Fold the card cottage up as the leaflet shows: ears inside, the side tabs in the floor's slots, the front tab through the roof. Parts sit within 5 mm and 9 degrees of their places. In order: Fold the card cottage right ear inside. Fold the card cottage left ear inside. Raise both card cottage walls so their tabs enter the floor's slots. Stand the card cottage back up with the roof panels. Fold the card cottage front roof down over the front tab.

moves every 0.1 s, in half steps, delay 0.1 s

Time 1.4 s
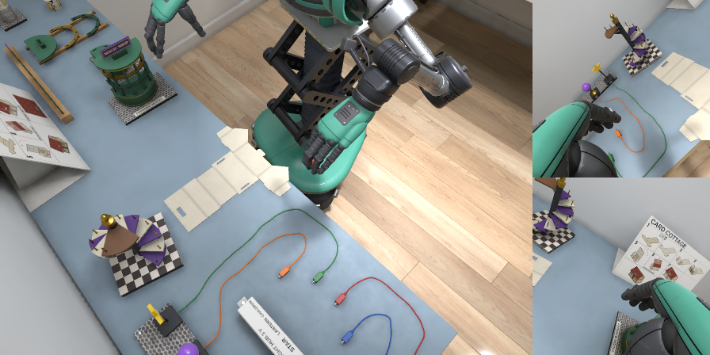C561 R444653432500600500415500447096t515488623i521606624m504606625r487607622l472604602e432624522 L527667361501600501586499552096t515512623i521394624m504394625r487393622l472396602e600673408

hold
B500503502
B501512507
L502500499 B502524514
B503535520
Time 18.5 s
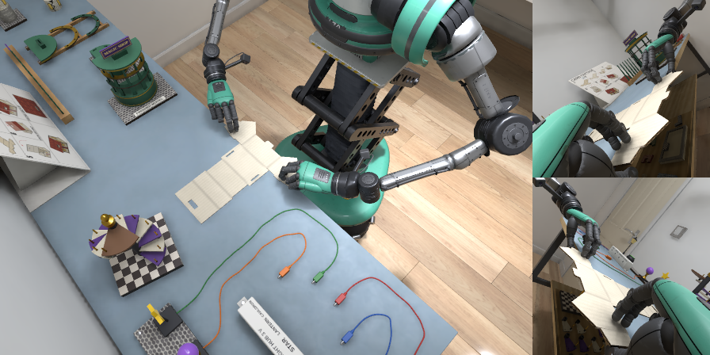C561 R466725423512587451520450416028t515525624i523568625m507569625r490540566l479539559e464670544 L508728377443580521574561472029t515475624i524431626m506431625r490460566l478461560e630685378

R500488490540502510500
R502490489542502509500 Lm500502500
R505490486542502509500 Li500501499
R505488484542502509500
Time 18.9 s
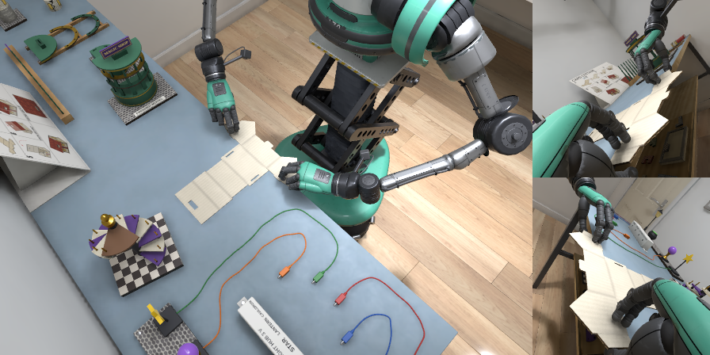C561 R466723422505597478523477405029t515524625i523568625m507568625r490540566l479539559e458669536 L508728376443579521574561472029t515475624i524431626m506430625r490460566l478461560e630685378

R512488479542500509500
R515492474540500510500t500503500m500501501 Lm500502501
R519496473528500507500t501504499m500502501 Li500500501
R521498474508500501500t501505499 Lm501503501
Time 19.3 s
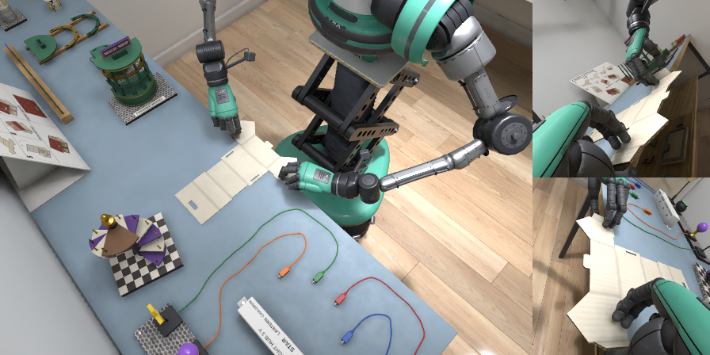C561 R468721419498600505523505403030t514522625i523568625m506567625r490540566l479539559e454675522 L508728376443579521574561472028t515475624i524432625m506431625r490460566l478461560e630685379

R517506480505500494500 L497498502495502486500
R511514484514500489500t502509499 L492488506490502470500
R504512489517500490500t503509499 L489484506485500461500m500502500
R504508495t503509499 L490484503485500461500
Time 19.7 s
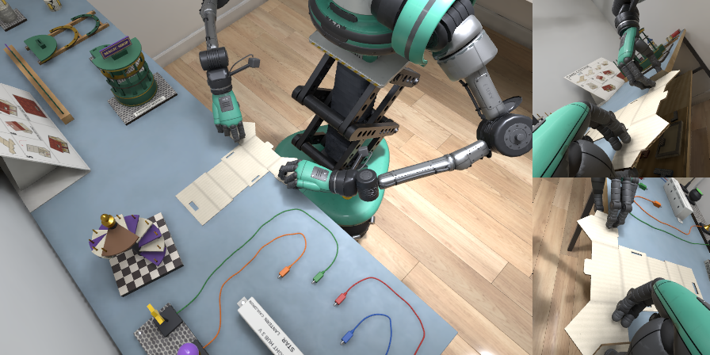C561 R470722416502599513523512403029t514523625i523567625m506567625r490540566l479539559e454677515 L508727377453587518581550469028t515476624i524432626m507433625r490460566l478461560e628675368

Rt503508499i501503501 L491486504487500462500
L489488506485498461500m499499501
Ri501504501m500504502 L488490507485498461500t501497500
Rm500504502 L486488508485498461500t501496500m500498501
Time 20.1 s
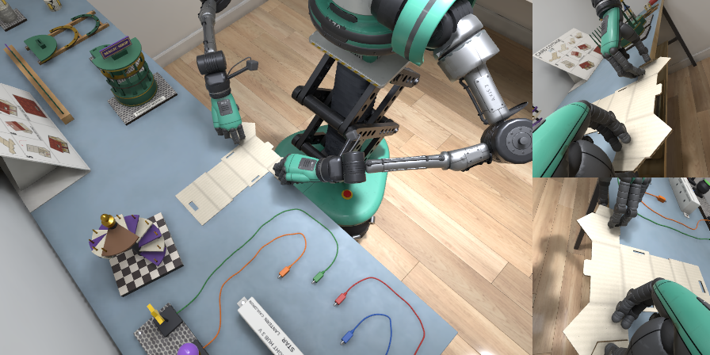C561 R470722415502599515523514404024t516527624i523566625m506566624r490540566l479539559e454678514 L507725377478597508591523465029t515477625i524432626m506434625r490460566l478461560e620672361

Rt501503499i501504501m500505502 L481490514485500461500m500497501
Ri501505501 L477492520485500461500t501496499m500496501
R503508500500500497500t501502499m500506502 L477496522491500474500t501496499m500496501
Rt501501499i501506501 L478498524498500491500t501495499m500495501
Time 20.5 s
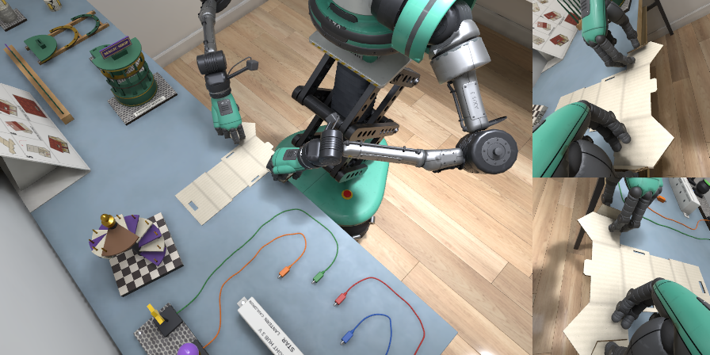C561 R470722415502599515523514404023t516528624i523566625m506566624r490540566l479539559e454677514 L504723380504600498593495465030t514478625i524432626m506434625r490460566l478461560e606678359

Rm500507502 L483502520504500509500t502492499
R504508499t501500500 L491506514510500520500t503489499m501497501
Rt500500501m501507502 L496506508509500518500t503488498m500501500
Ri501506502m501507503 Lt503489498
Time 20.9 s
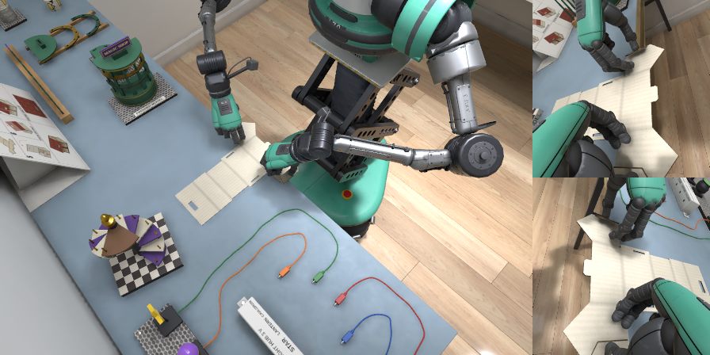C561 R470722415503599515522514404025t516527624i524567625m506567624r490540566l479539559e454678514 L501724383498600500594502465032t514477625i524432626m506429626r490460566l478461560e608679360

Rm501507503 Lt503492498m500502499
Rt500499500 L498502501
Ri501506501 Lt502498500
Rm501507502 Lt501500500
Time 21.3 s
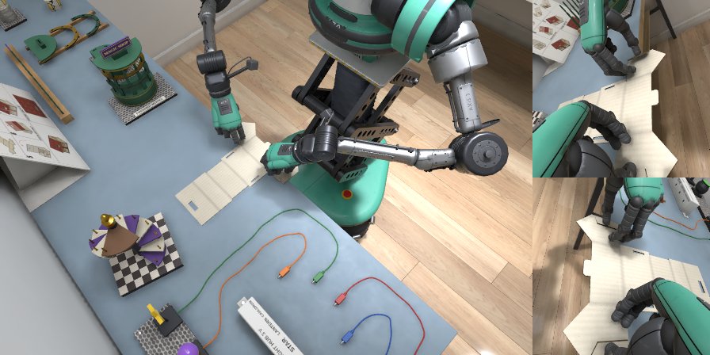C561 R470722415503599515522514404026t515527624i524568626m506568625r490540566l479539559e454677514 L501724383496600501594504465022t516469623i524432626m506431625r490460566l478461560e608679361

Rt500499500 Lt501502501
Lt500503501
R504502502494496499500t500494500i500511500m500512502 L502494499500504507500t500508501i500496500m500496500
R504484505482490499500t501493500i500512500m500513502 L504478499502512519500t500510501
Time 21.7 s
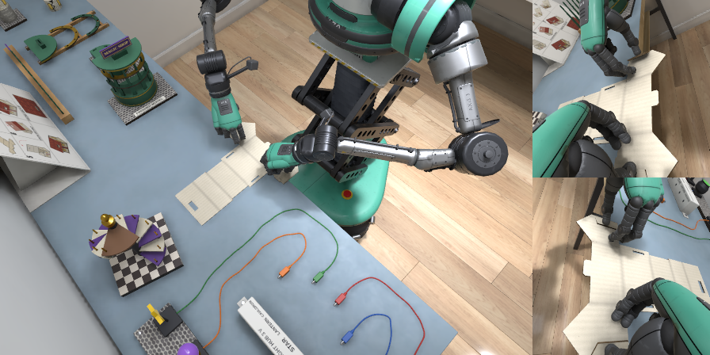C561 R470722415503599515522514404028t515526624i524568626m507568625r490540566l479539559e454677515 L501723383496600501593505465023t516470623i524432626m506431625r490460566l478461560e608679361

R503468508469484499500i500510499m500512501 L509464498503516530500t500511501
R504460512464482499500t501496500i500498499m500501499 L513462500504520535500t500508500
R504468515463480501500t500499500i500494500m500494499 L515472504502520536500t500503500
R504480515464482499500t499501500m500493499 L517484502504520535500t499499500
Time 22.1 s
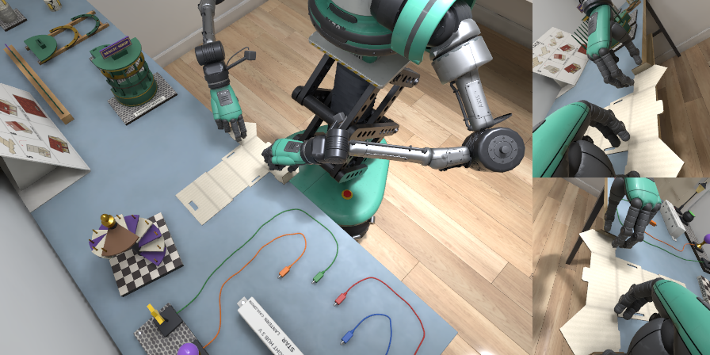C561 R471716416502600494533494406045t516519624i524578625m507580626r490540566l479539559e455673526 L502717383475597505586524454039t516481624i524428626m506427625r490460566l478461560e618673361

R505490516464482499500t499502500m500495499 L522494503504520535500
R510498523464480499500 L531500504504520535500
R514500532463480501500 L541504511503520533500t500499500
R520502540464482499500t500501500 L549506515503520533500
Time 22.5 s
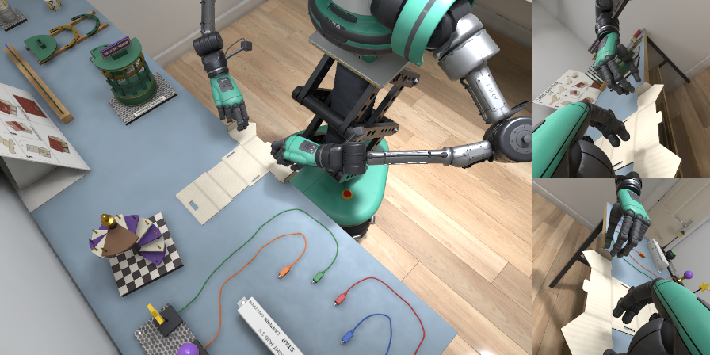C561 R472714419504595469545471416038t515520624i524573626m507574625r490540566l479539559e458667539 L507715384454588512570545444037t515480624i524428626m506427625r490460566l478461560e628669364

R523504543464482499500 L548506517504518535500
R524504542464482499500 L542504513504518535500
R521506537463484501500 L534506509502512536500
R517506530463490501500 L527510509502498536500
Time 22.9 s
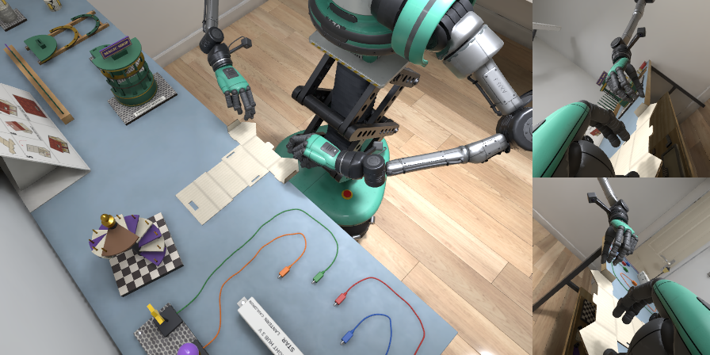C561 R477713427509584447555451432038t515521624i524573626m507573625r490540566l479539559e464662549 L515715388436574520550561438037t515480624i524428626m506427625r490460566l478461560e636674374

R512508523463498501500e557540535 L523516510504486535500e531562597
R513512520464508502500e588570536 L522522509503482533500e523568610
R512520519464514502500e621592534 L519526506501480534500e509568618
R510526520464518502500e640596519 L515530504501480534500e491568624
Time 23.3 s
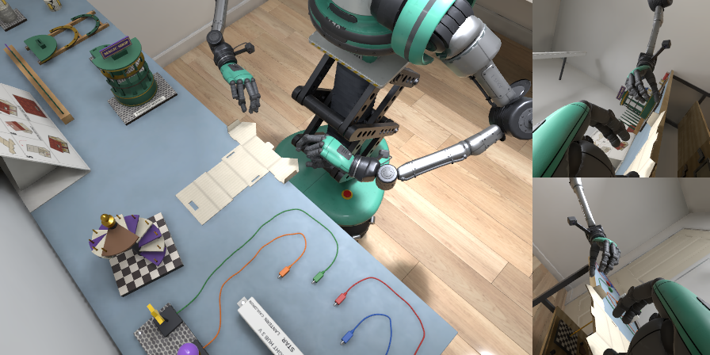C561 R479715431507568427555436446038t515521624i524573626m507573625r490540566l479539559e480675556 L519718389418555514539573443037t515480624i524428626m506427625r490460566l478461560e641686396

R508528517463518501500e643590500 L511528504504480535500e472568629
R508528511463518501500e640582479 L506528505505482534500e454564625
R506526505463516501500e634576459 L501524504503482533500e441554615
R507524502466516501500e627568442 L497522502503480533500e432544599
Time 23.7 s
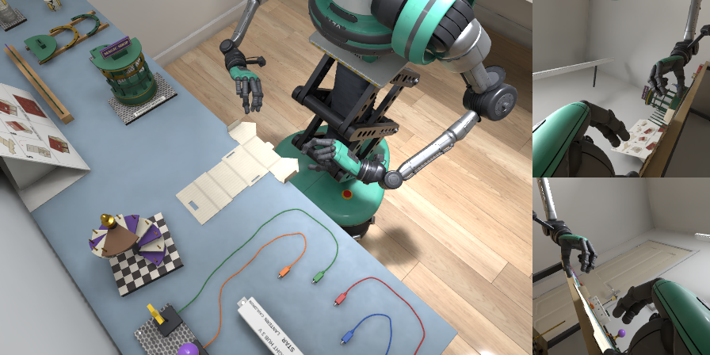C561 R480719434496546411549424458038t515521624i524573626m507573625r490540566l479539559e509692553 L521723389406533503527582450037t515480624i524428626m506427625r490460566l478461560e633699421

R504522499466516501500e613558427 L496520501503480533500e436534574
R504520495464518499500e595548420 L493520500503480533500
R501516492463518501500e566538425 L492514499503484528500
R501518492463516501500e542530433
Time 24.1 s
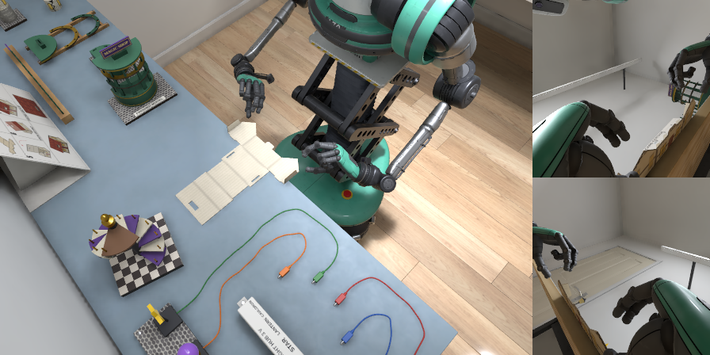C561 R480723434485522404545415473038t515521624i524573626m507573625r490540566l479539559e529702538 L520726389401510489514588454037t515480624i524428626m506427625r490460566l478461560e621705433

R500514493470514500500 L497502500501498504500
L500500500
hold
hold
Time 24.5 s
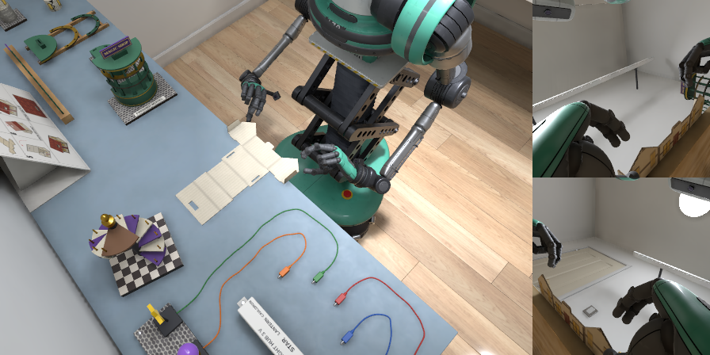C561 R479725433477506403544411484038t515521624i524573626m507573625r490540566l479539559e532705531 L519726389401506487511589455037t515480624i524428626m506427625r490460566l478461560e619706433

hold
R496500485t500504500i500494500m500495500 L486502498t500495500i500506500m500505500
R494502469 L472502496
R493502465t500504500i500494500m500495500 L466502495t500495500i500507500m500505500
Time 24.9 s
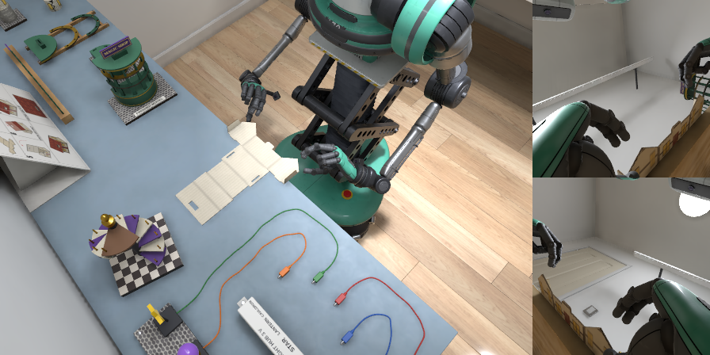C561 R479725431477506403544411484034t515522624i524570626m507571625r490540566l479539559e531706529 L518727389401506487511589455032t515477624i524431626m506430625r490460566l478461560e618706432

R494502472t500504500i500494500m500495500 L472500496t500495500i500507500m500505500
R497500480t500504500i500494500m500495500 L479500498t500496500i500507500m500505500
R499500486t500504500i500494500m500495500 L484500499t500496500i500507500m500505500
Rt500504500i500494500m500495500 Lt500495500i500507499m500505500
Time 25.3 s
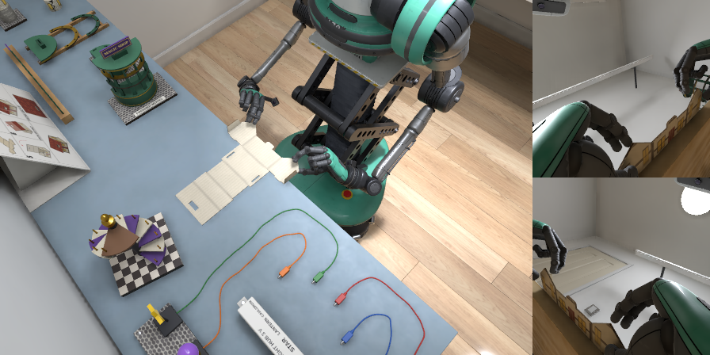C561 R478725425477506403543411484022t515527624i524563626m507565625r490540566l479539559e530707526 L512727388401506487511589455019t515472624i524439626m506436625r490460566l478461560e614708431

R498498497501500502500t500504500i500494500m500495500 L497498500499502498500i500507499m500505500
R499492498505500506500t500504500i500494500m500495500 L500492500494502495500t500495500i500506500m500505500
R502486499508498511500t500504500i500493499m500495500 L498486501487502492500t500495500i499500500m500505500
R503482498513498518500t500505500i499493499m500495500 L498482501480502487500t499500500i500499500m500505500
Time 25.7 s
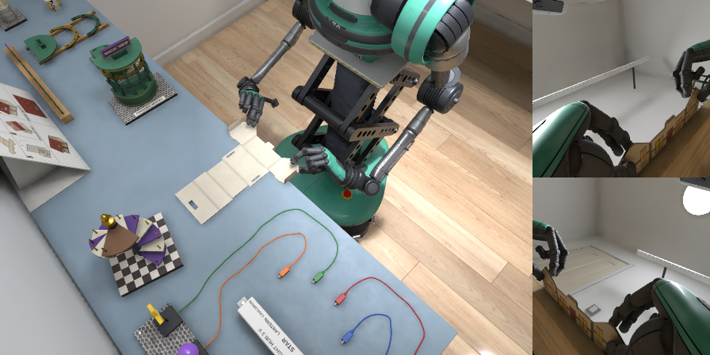C561 R478724424477508403546413482011t515531624i524556626m507559625r490540566l479539559e530707527 L511726388401508488513587452009t515468625i524445626m506442625r490460566l478461560e616708430

R503478498518496524500t499500500i499496500m500495500e484488535 L496478505475504484500m500505500e532488483
R504478495523494528500i499500500m500495500e477486540 L495476506471504482500m500505500e536486478
R507478492525494529500t500507498i499496499m499498499e473486541 L493476508469506479500t501486496i499506498m500504498l501499499
R510478490525494529500t502520494i498492496m499495496r500500498l500500498 L490478510468506477500t503475491i498511496m499507495r500500497l501500497
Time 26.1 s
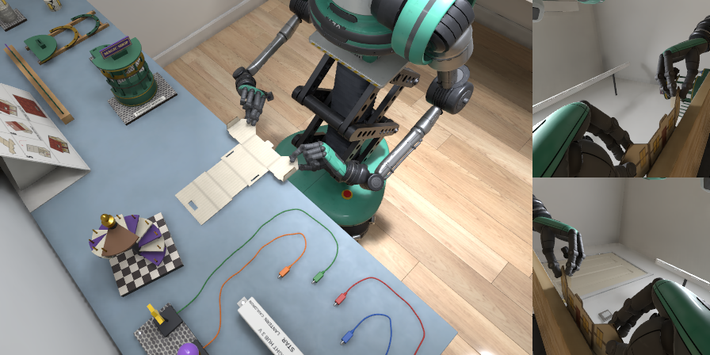C561 R479720423478518404560425472008t515530625i523553626m507553625r490540566l479539559e526704534 L510722389402517488521575437008t515469625i524444626m506448626r490460566l478461560e623705426

R512478489526494528500t503529489i497487494m499491494r500500497 L490478513468508477500t504468487i497514494m499509493
R512480486527492529500t503529488i497486493m499490494l500500497 L488480514469508479500t504474489i497514494r500500497l501500497
R512482486527492529500t503523490i496484493r500500497 L486482515468508477500t504477490m499509495r500500497l501499497
R514484485527492529500r500500497l501501498 L485484516468508477500i496514494
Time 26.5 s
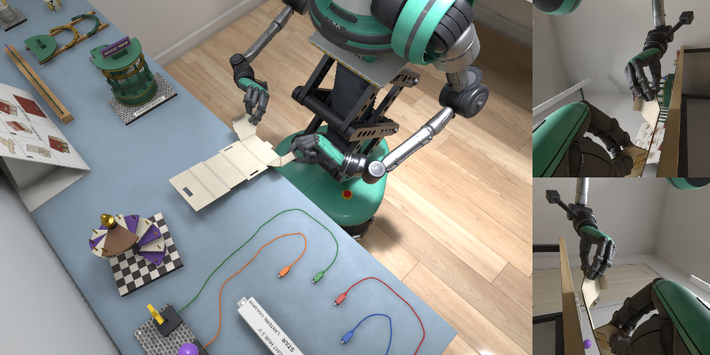C561 R481717421477531408576446463000t515538623i525552625m506550623r490540563l479539557e517701541 L508719392406530488528555421000t515461623i524446625m507449623r490460562l479461557e629702419

R514488485528492527500m500491495l501501498 L485486516469508476500r500500497l500500498
R516490481528490527500t504522491r500500497l501501498 L483490518471506475500m499510494r500500497l500500498
R514490482528492524500 L482490516473508475500
R504486485529494505500i496486493m499489493r500501497l500500498e424486495 L483486508492506473500r500499498l500499498
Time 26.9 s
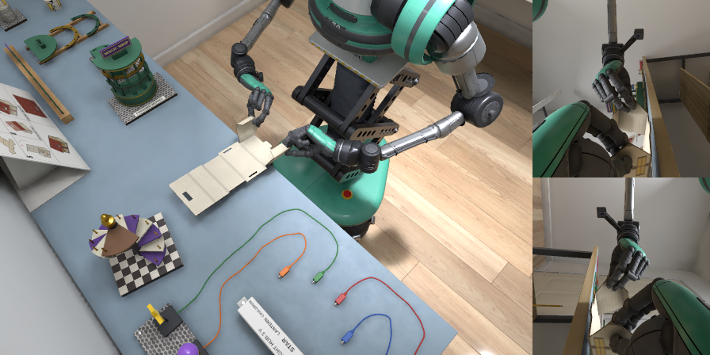C561 R484715418475544414586469459000t514538623i524551625m507551624r490540560l479540554e503698545 L505717395412544484531530410000t514460623i522447625m504449624r490460559l479460554e631699406

R493482488528498484500e431492482 L486480495514502472500t505479491m502512493l500499498
R486480485525498471500r500501498l500500498 L484478489525500471500
R485478484526500468500 L482478486530500470500r499499499l500499499
R482478483527500467500 L481478484530500470500
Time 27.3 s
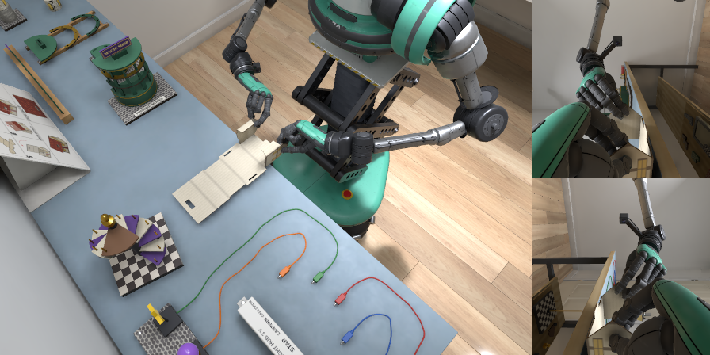C561 R483712415482562424584469455000t515538623i524551625m509551624r490541558l479541552e490697540 L503714394422562490535531412000t513460623i521447625m502448624r490459557l479459552e626698394

R481480482527500467500m496488493r499501499l500501499 L480480483530500470500
R480480480527498467500 L478480481529500468500m503513492r500499499
R480482480527498467500 L477482482529500468500
R477484480526500468500t504521491m496487492r500502499 L476484481530500470500
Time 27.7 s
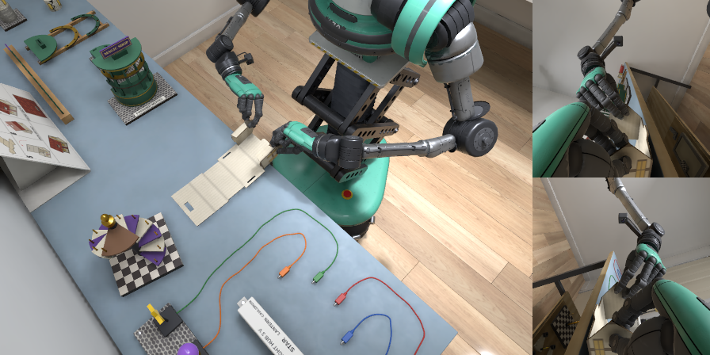C561 R479709412498578438576461448000t515538623i524551625m509551624r490542557l478541551e480697529 L499710391438578505543539419000t514460623i521447625m505448624r490458557l478459551e615698383

R477486480527500469500 L476486481530500470500
R477490480527500469500 L477490480528500471500t503479491m497512493r500499499
R481492482525500471500 L480492483525500473500
R489496488516500481500 L487496490517500482500
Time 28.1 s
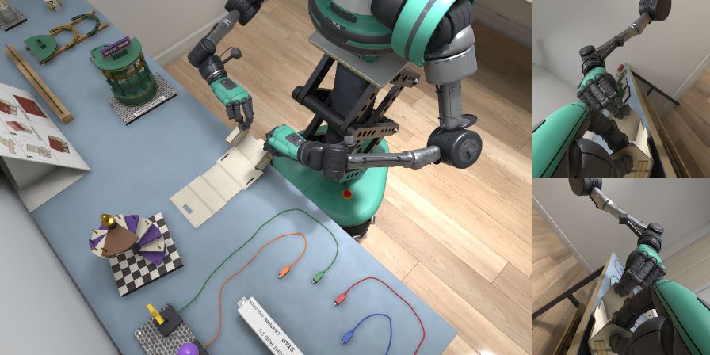C561 R475707409516587454567456440000t515538623i523551625m508551624r490543556l478542551e472697519 L495709387456587521552544427000t515460623i521447625m508448624r490458556l478459551e603697376

R496498495
Rt505521492i497487494m497486491
Lm497513492
R502502499500500497500 L500502500502500499500t503480492i499512494
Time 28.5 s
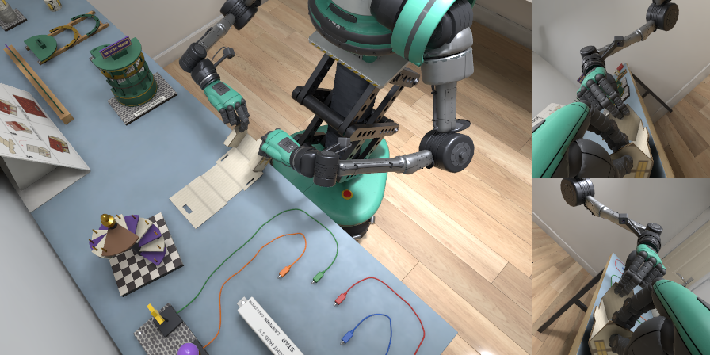C561 R475706408521588458564456438000t515538623i525551625m507551624r490543556l478542551e471696517 L494708387460588526555545429000t515460623i521447625m508448624r490457556l478459551e602697375

R496508495510500487500t505519493i495489496m498487492 L494506495510500490500t503482493i499511495m498512492
R489512488520500477500t505518493i495490496m498488492 L486512491520500477500t504483494m501512493
R479508478525500471500t505517493 L475510484527500469500i499510496m503511494
R471502472527500469500t505517494m499489493 L466506475527500469500t503483494
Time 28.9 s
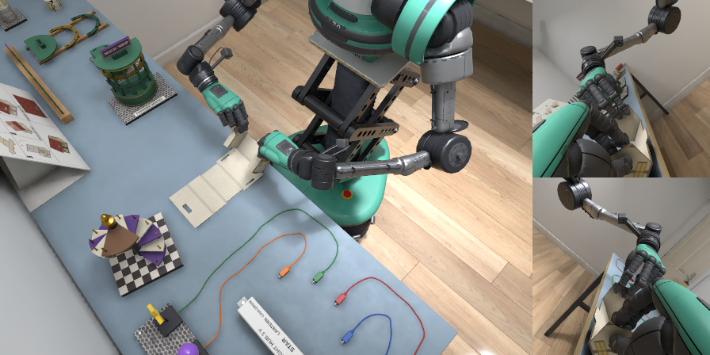C561 R474708407530589466560455434000t515538623i524551626m506551623r490543556l478542551e469696511 L493710386470589533559545433000t514461623i522448625m506448624r490457556l478459551e595696373

R465504467524500472500t505516494 L461508472525500473500t501484494i499509496
R462510463520502477500t505516495 L457512470520500477500t500485494m496511493
R462516463515502484500t505515495m498488492 L457518470516500481500t500486495
R465520467512500489500t504515495 L460520470512500486500t500487495m497513492
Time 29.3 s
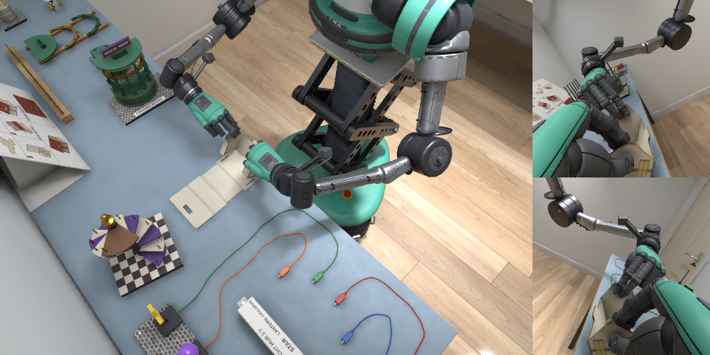C561 R467707401546587480551456426000t516538623i524551625m507551624r490543556l478542551e465693498 L487709381485587548567544440000t516460623i524447625m506447624r490457556l478459551e581693370

R473520471507500492500 L466520475507498492500
R482516479t502514495m501490493 L474516482
R492512489 L484512492t498489496
Rt499514495
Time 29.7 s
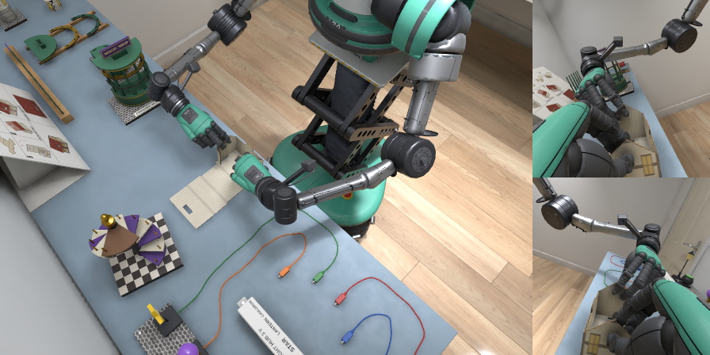C561 R462708396550585484550457425000t519538623i524551625m505551623r490543556l478542551e463691491 L481711376490585552569543442000t518460623i524447625m504447625r490457556l478459551e575691369

Ri497490495m499489492
hold
R500508497 Lt497488496m501514490
R499508496t498514495i498491496m502490493 L499508498
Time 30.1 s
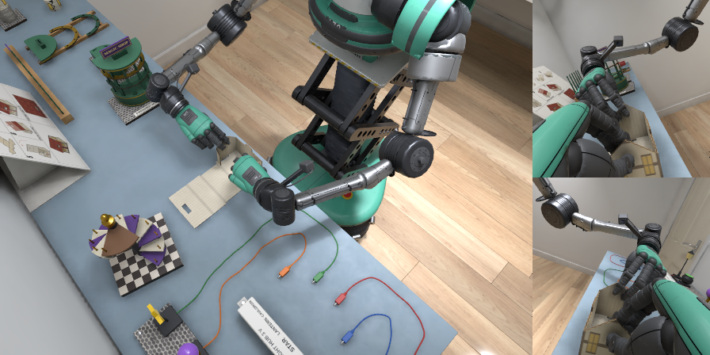C561 R462708396550585484550457425000t518538623i523551625m502551623r490543556l478542551e463691491 L481711377490585551569543442000t517460623i524447625m504447625r490457556l478459551e574691370

R501510494 L498510497
Rt497514496
R501510494 L496510498t496489496m502515490
R498510494t496513496i498491497m501488492 L495512496
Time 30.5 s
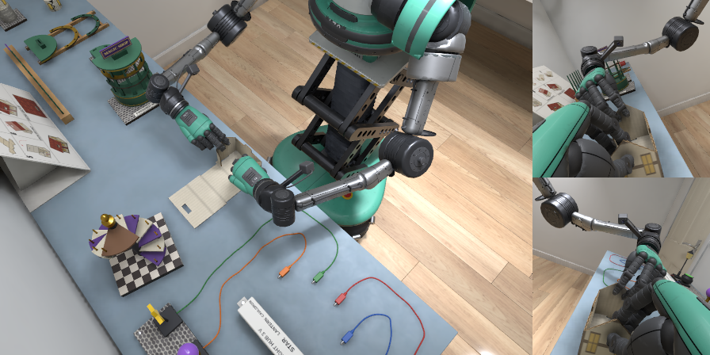C561 R462709396550585484550457425000t518538623i524551625m504551623r490543556l478542551e463690491 L481711376490585552569543442000t517460623i524447625m502447624r490457556l478459551e574691369

R497512492 L494512495
R494514492 L492512496m499514491
R494514492 L491512494
R494512492 L492512493
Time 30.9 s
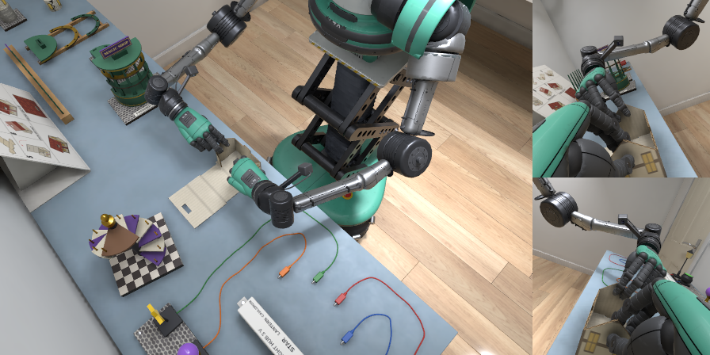C561 R461709395550585485550457425000t518537624i524551625m502551623r490543556l478542551e463690489 L479712375490585551569543442000t517461623i524447625m505448624r490457556l478459551e573690369

R494512492t495514495 L492512493
L494510495t496488496m501514490
L495512496
R498512494
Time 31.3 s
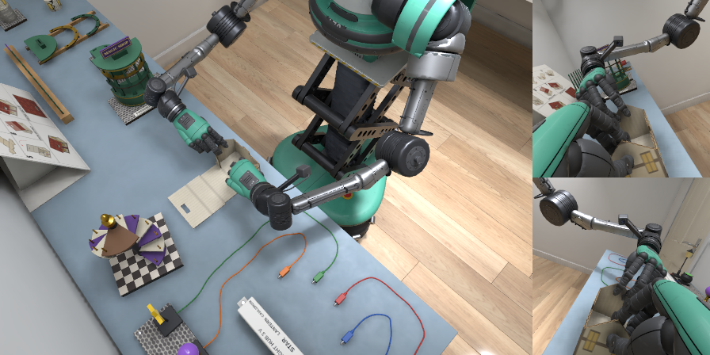C561 R460710394550585485550457425000t518537624i525551625m502551623r490543556l478542551e463690488 L479712374490585551569543442000t516461623i524447625m506447624r490457556l478459551e572690369

Rt494515495m503488492 Lm497513492
hold
hold
R498508494t496508497i498495498m500494496 L496508498t497494498i499504498m498506496
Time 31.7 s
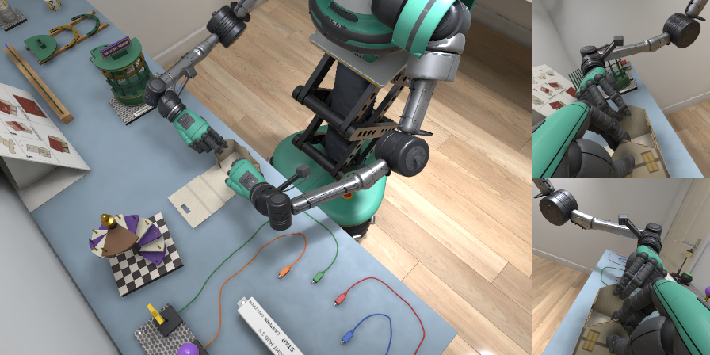C561 R460710394550585485550457425000t518537624i525551625m506551623r490543556l478542551e463690488 L479712374489585551569543442000t517461623i524448625m509448624r490457556l478459551e571690369

R499506496497502502500t499500500i499500500m497499500 L497506500498500501500t500501500i500501500m500501500
R500506497488502511500t500499500i500501500m497501500 L499504498490500510500i500499500m500499500
R500506500480502520500t499499500i500502500m498502500 L500504500483500520500t500501500i500498500m500498500
R501506502477500525500t499499500i500502500m499503500 L501504502479500526500t499501500i500498500m500498499
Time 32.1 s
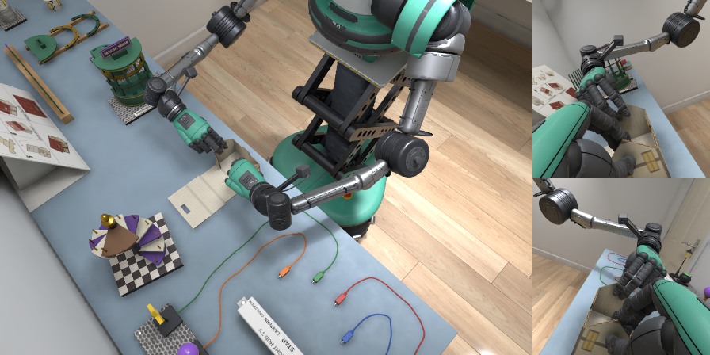C561 R460710393546587481551456426002t519534624i524552626m503552624r490543556l478542551e464691491 L478712374486587548567544440002t518463623i524446625m509446625r490457556l478459551e574691370

R502502503477500525500t499498500i500503500m499503500 L502502503479500526500t499502500i500497500m500498499
R502502503477502525500t499497500i500503500 L503504500478500524500t499503500i500497500m501498500
R501504504477502525500 L503504500478500524500
R500504503478502524500i500502500m500501500 L500502500479500526500i500497500m500497500r500501501l500501501
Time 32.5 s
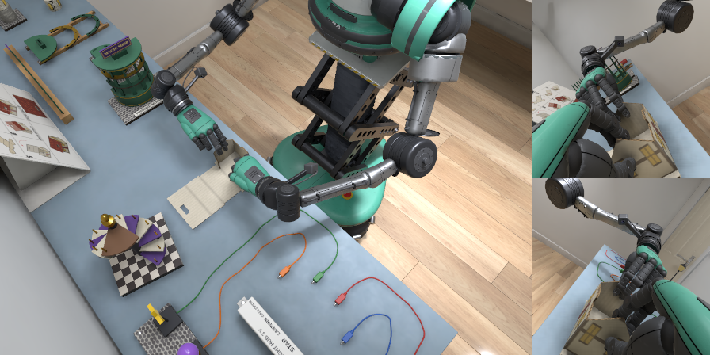C561 R460711393530589466559455433008t518532624i524555625m502555623r490543556l478542551e466694497 L478713374470589534559545433007t517465623i524443625m510444624r490457556l478459551e580694371

R501504502478500524500t499501500i500506500m501504501r500499502l501498503 L501502502478502527500t499501500i500497500m499496500r500503503l500501504
R501504502478500524500t498502500m502505501r500498506l500498505 L503504500478502524500t499500501i500497501m498496501r500502506l500501503
R501504504478500524500r500498504l500499504 L503504500480500523500t499501501m498497501l501501506
R500502503486502515500m502503501r500498506l500499502 L500502500486500515500t499501501m498499501r500500503
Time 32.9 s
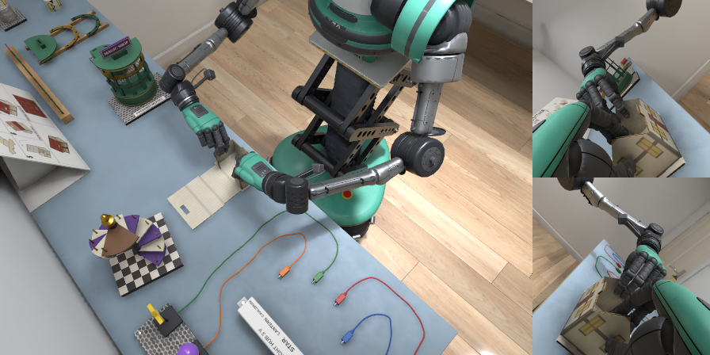C561 R459711393514586452566455440012t516532624i524561625m504559624r490542560l478540554e469697503 L478713373455587521551544426012t516467624i524440625m508440625r490460560l478460554e585696373

Rt499500500m502502501r500499505l500500502 Li499499500r500500502l501501504
Lm499500500r500500502l500500502
Lr500500502
Rr500500501l501500502 Lr500500502l500500501
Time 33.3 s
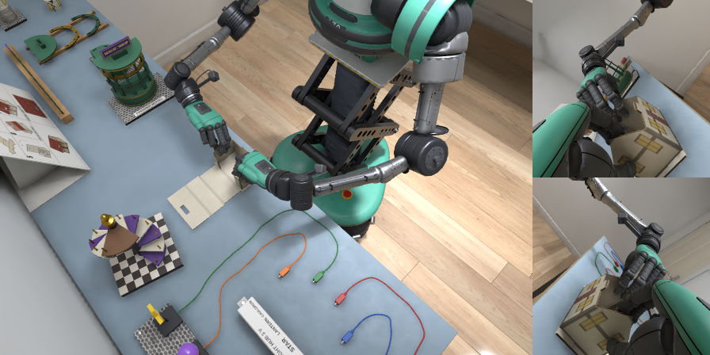C561 R459712393510585448568456441013t515533624i524561625m506561625r490540565l478540557e470697504 L477714373451585517548543424014t515468625i523439626m507439625r490460563l479461559e586697374

Lr500500502
R503500500 Lr500500502
Rl500500501
Rl500500501
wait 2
Rt500504500i499495500m500495500 Lt500495500i500505500m500505500
hold
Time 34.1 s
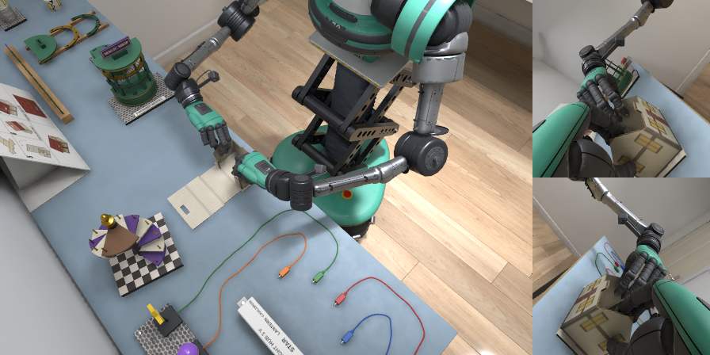C561 R459712393510585448568456441013t515533624i524561625m506561625r490540566l479539559e470697504 L477714373451585518548544424014t515468625i523439626m506439625r490460566l478461560e586697374

Rt500504500i500494500m500495500 Lt500495500i500506500m500505500
Ri500494500m500495500 Li500506500m500505500
Rt500499500i500494500m500495500 Lt499500500i500506500m500505500
Ri500496500m500495500 Lt500498499i500502499m500503500
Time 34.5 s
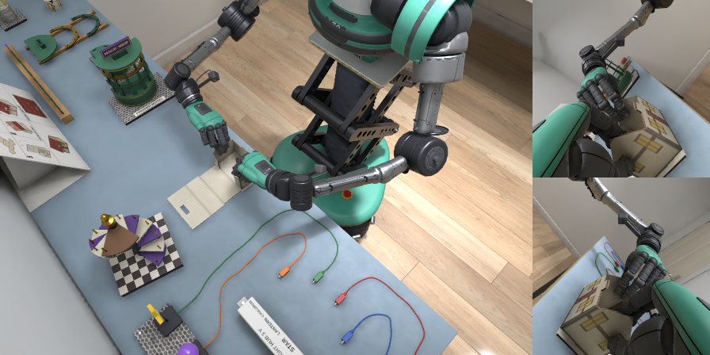C561 R459712393510585448568456441004t515536624i524555626m506555626r490540566l479539559e470697504 L477714373451585518548544424004t515464625i524445626m506446625r490460566l478461560e586697374

Rt501511496i498494497m500497497r500500499l500500499 Lt501487496i498507497m499503498r500500499l501500499
Rt502522492i497489495m499493495r500500497l500500497 Lt503476491i497511495m499507495r500500497l501500497
Rt504530487i496487493m499490493 Lt503470487i497513494m499511493
Rt504527488i497489495r500500497l501501497 Lt504472487r500500497
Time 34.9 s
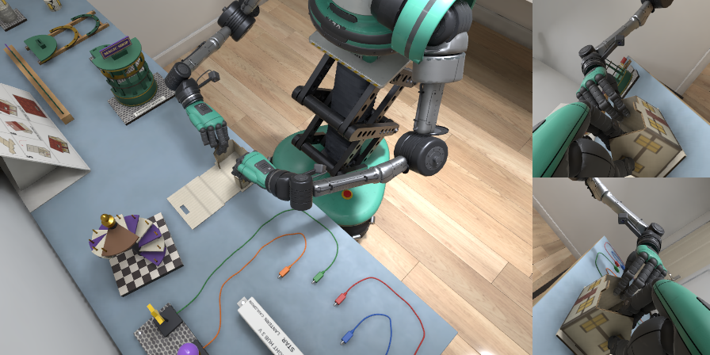C561 R459712393510585449568456441000t515538624i523552625m506552624r490540564l478539557e470697504 L477714373451585517549543424000t515462624i523447625m506447625r490460564l479461558e586697374

R499498498504498492500m500489494r500500497l501501498 L498498497508500494500i497513494m499512493r500500497l501500497
R492496493516500481500t504525489l501501498 L492496493517500482500
R486494488524500472500r500500497l500500498 L486496488525500473500t503474488i497513495r500500497
R481496484526500468500 L482496486530502470500r500500497l500500498
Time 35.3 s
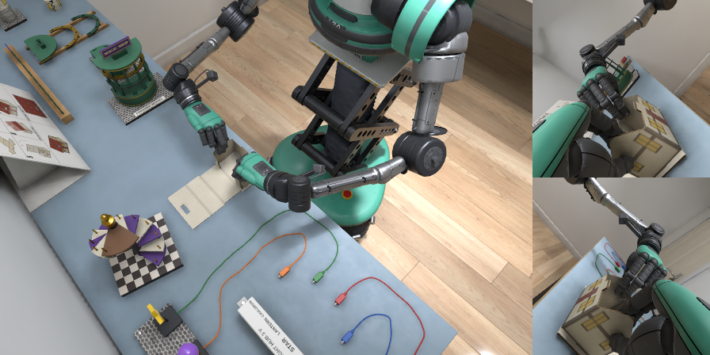C561 R459711393517588455564456437000t515539623i522552625m508552624r490540561l479540555e467695499 L477713372458588523553544427000t515461624i522447625m508447625r490460561l479461555e581694372

R481498484525500466500r500501497l500500498 L482498486530500470500
R484500485526500468500 L482502486529500468500
R482504483526500468500 L481506484527500469500r500499498l500499498
R478506481526500468500r500501498l500501498 L478508481528500471500
